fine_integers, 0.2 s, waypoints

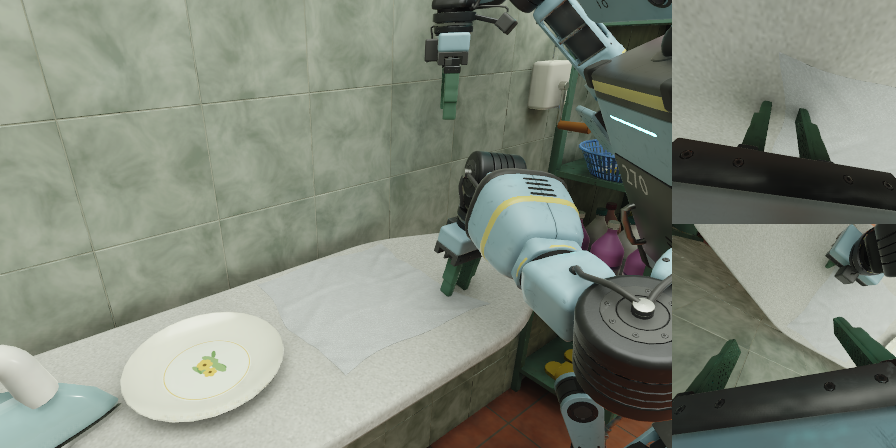R 457 -20 1172, 0 0 -100, 0 100 0, 110. L 431 129 894, 17 -12 -98, 72 69 4, 30. Camera 504 785 1287, 18 -90 -40, -98 -19 -3
45724,-1959,117167,23,31405,6,11000,43110,12870,89390,11516,26950,-661,2967

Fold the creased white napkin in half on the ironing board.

45779,-1960,117156,22,31410,5,11000,43380,13180,88890,11517,26950,-661,1467
